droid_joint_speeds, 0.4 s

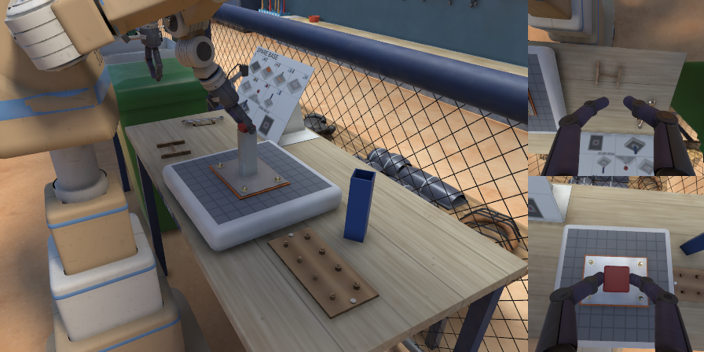R joints 109 6 -117 119 -68 -25 -71, 412 -113 211, 51 3 -86, 5 -100 0, 30, tips 0 -23 145, 0 24 145. L joints 127 48 -121 135 -72 15 89, 290 304 260, 0 0 -100, -12 99 0, 20, tips 0 19 146, 0 -18 146. Torso joints 566. Base. Camera 21 -963 599, 40 77 -50, 89 -46 -1

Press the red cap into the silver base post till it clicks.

[-0.02, -0.01, -0.01, -0.02, 0.01, -0.01, -0.02, 0.88, 0.000, 0.000, 0.000, 0.000, 0.000, 0.000, 0.00, 0.00, 0.00, -0.01, 0.00, 0.00, 0.00, 0.84, 0.000, 0.000, 0.000, 0.000, 0.000, 0.000, 0.000, 0.000, 0.000, 0.000]
